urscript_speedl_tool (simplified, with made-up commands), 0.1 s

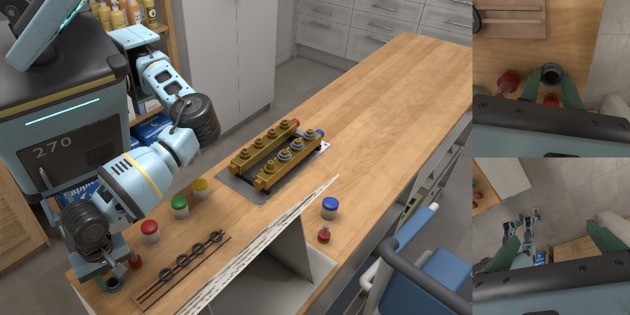R -647 419 370, 0 100 0, -80 0 -59, 110. L -304 747 449, 0 100 0, -83 0 -55, 33. Base. Camera 763, -2 65 76, 100 3 0

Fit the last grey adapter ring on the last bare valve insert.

right: speedl(in_tool([0.000, 0.000, 0.000, 0.00, 0.00, 0.00]), a=5)
right: rq_move(0)
left: speedl(in_tool([-0.001, -0.002, 0.006, 0.00, 0.00, 0.00]), a=5)
left: rq_move(254)
set_base([0.000, 0.000, 0.00])
